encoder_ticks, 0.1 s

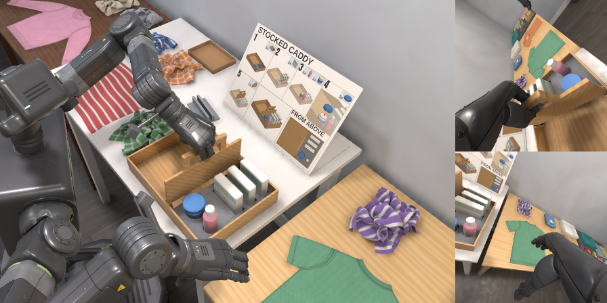R joints 47 119 -7 119 113 -71 23, 359 -403 1076, 0 0 -100, 100 0 0, 96, tips 15 -12 123, 21 106 124, 4 106 125, -13 107 122, -28 104 102. L joints 122 20 -84 112 77 -71 32, 449 -59 1014, 30 13 -94, -50 87 -4, 0, tips 17 -46 121, 25 -50 126, 7 -45 121, -10 -43 55, -22 -42 51. Torso joints 175. Base. Camera 281 -717 1805, 22 62 -76, 94 -33 1
2588,3397,1965,3400,3333,1237,2310,96,15,-12,123,21,106,124,4,106,125,-13,107,122,-28,104,102,3435,2277,1096,3318,2929,1238,2417,0,17,-46,121,25,-50,126,7,-45,121,-10,-43,55,-22,-42,51,175,0,0,2048

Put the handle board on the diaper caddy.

2588,3397,1965,3400,3333,1237,2310,96,15,-12,123,21,106,124,4,106,125,-13,107,122,-28,104,102,3434,2277,1095,3323,2925,1238,2422,0,19,-66,112,17,-31,116,5,-40,118,-10,-43,56,-22,-42,51,175,0,0,2048
